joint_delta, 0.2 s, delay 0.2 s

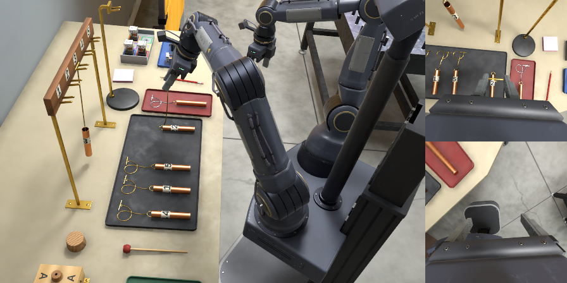R joints -24 8 -14 104 -19 73 17, 391 -213 154, 0 0 -100, 0 -100 0, 110. L joints -25 31 9 79 -48 75 78, 543 95 204, 36 25 -90, 57 -82 0, 34. Torso joints 400. Camera -98 844 966, 36 -60 -72, -81 -58 8

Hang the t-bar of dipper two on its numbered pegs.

R500500500500500499500500 L382444494499415596550494
